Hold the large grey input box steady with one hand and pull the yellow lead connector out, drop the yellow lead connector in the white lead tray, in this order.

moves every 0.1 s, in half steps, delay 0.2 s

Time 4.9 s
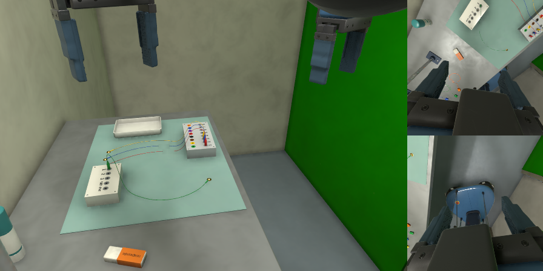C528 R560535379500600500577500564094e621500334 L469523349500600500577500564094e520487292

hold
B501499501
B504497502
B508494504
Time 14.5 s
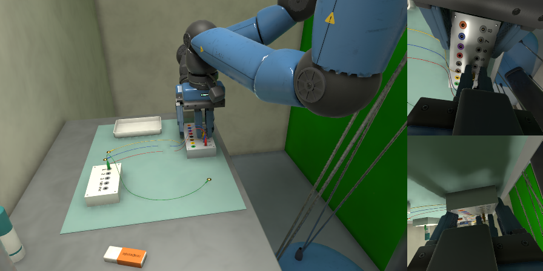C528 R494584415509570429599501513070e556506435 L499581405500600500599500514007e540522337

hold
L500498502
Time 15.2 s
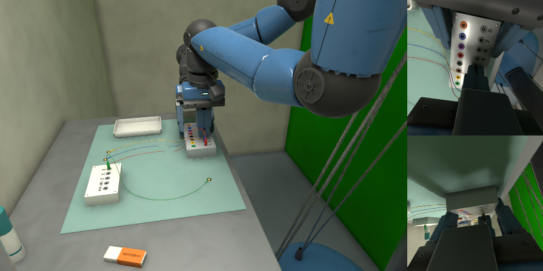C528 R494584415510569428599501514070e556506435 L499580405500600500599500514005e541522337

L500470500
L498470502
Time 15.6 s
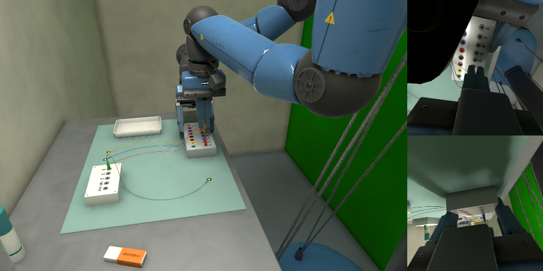C528 R494584415509570429599501514070e556506435 L499573405500600501599500514004e540522337

L500492500
hold
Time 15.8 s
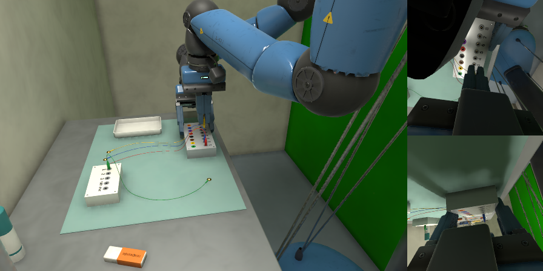C528 R494584415509570429599501514070e556506435 L499571405500600501599500514004e540522337

L498500500
hold
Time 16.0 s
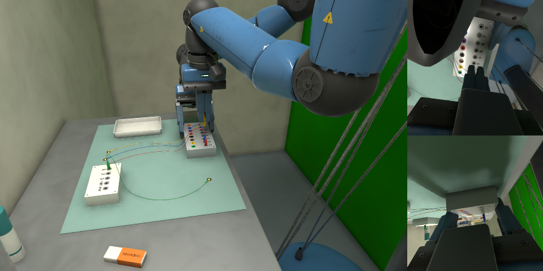C528 R494584415509570429599501514070e556506435 L499570405500600500599500514004e540522337

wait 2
R500502500500502500520 L477494498
R500500500 L452488495503500504500
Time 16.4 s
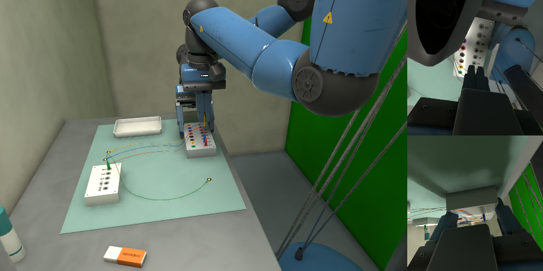C528 R494584415509570429599501514070e556506435 L499570405500600500599500514004e540522338

L428490498510500510500
L413494503518500517500
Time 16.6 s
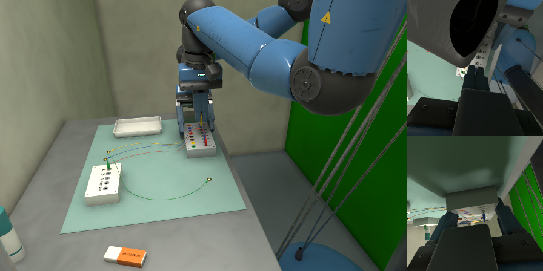C528 R494584415509570429599501513070e556506435 L496569405500600501599500514004e540522338

L410496518518500519500
R500496502 L411500536518500519500
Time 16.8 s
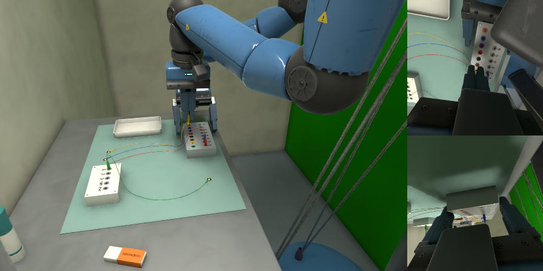C528 R494584415509570429599501513090e557507435 L487568405495600506599504514004e538522339

R498480519 L419504553518500517500
R498462539 L425504564515500515500
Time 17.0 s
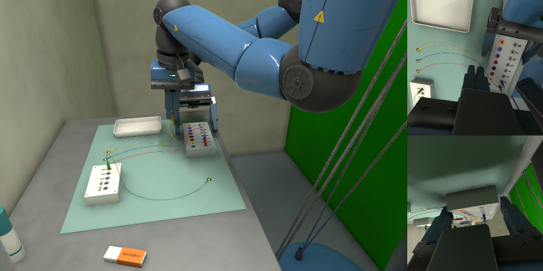C528 R494584415509570429599501513090e557507435 L477568407489599513598510515004e536522340

R509450557 L432506569513500514500
R526444568500500500504 L438510567513498514500
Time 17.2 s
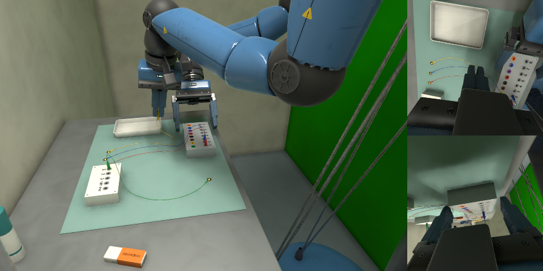C528 R494581418509570429599501513090e557507435 L468569414483597519598514515004e533521343

R538442570 L447520560513498512500
R544446565 L458530547510500508500
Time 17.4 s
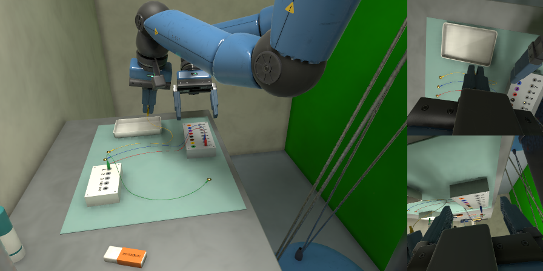C528 R495575425509570429599501513090e559508437 L461570421478595523597518516004e529520348

R536458550500498498500 L471538528
R525472534 L482544514503500504500
